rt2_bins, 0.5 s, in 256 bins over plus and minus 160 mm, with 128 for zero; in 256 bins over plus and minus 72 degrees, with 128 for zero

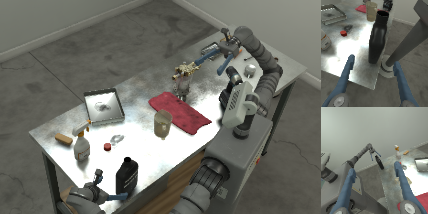R 297 -221 473, 22 93 -29, 92 -30 -25, 124. L 399 370 129, -3 -77 -64, -100 5 0, 124. Camera -200 1141 1599, 33 -63 -70, -84 -53 8

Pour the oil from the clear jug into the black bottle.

0 128 128 127 128 129 128 0 128 128 127 128 129 127 0
